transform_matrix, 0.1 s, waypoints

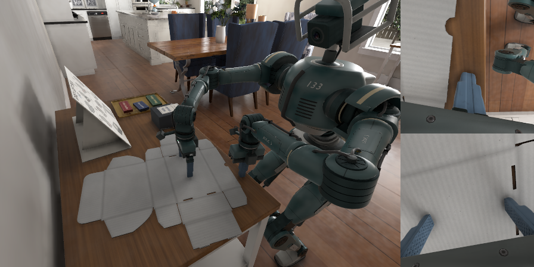R 531 -31 15, 1 0 -100, -1 -100 0, 110. L 349 80 12, 4 0 -100, -100 7 -4, 0. Base. Camera 681 558 551, -28 -79 -55, -95 32 2
right matrix: 1.000 -0.005 0.007 0.531 -0.005 -1.000 0.000 -0.031 0.007 0.000 -1.000 0.015; gripper: 0.110
left matrix: -0.074 -0.997 0.038 0.349 -0.997 0.074 -0.003 0.080 0.000 -0.038 -0.999 0.012; gripper: 0.000
base: 0.000 0.000 0.000

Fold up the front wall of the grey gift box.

right matrix: 1.000 -0.012 -0.002 0.532 -0.012 -1.000 -0.002 -0.031 -0.002 0.003 -1.000 -0.001
left matrix: -0.070 -0.996 0.051 0.370 -0.998 0.070 -0.006 0.081 0.003 -0.051 -0.999 0.011
